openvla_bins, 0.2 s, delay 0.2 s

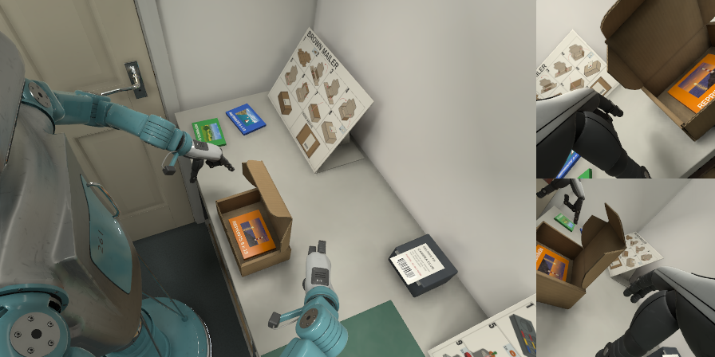R 105 216 824, 7 29 95, 14 -95 28, 86, tips 15 -4 125, 21 97 126, 4 97 125. L -161 -13 1028, 2 60 80, -94 28 -20, 72, tips 15 12 123, 15 -105 124, 6 -44 74. Base. Camera 1781, 2 -61 -79

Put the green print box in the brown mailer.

128 128 128 128 128 128 228 128 128 128 128 128 128 128 128 128 119 94 154 129 132 127 190 128 128 128 128 128 128 128 128 128 128 128 128
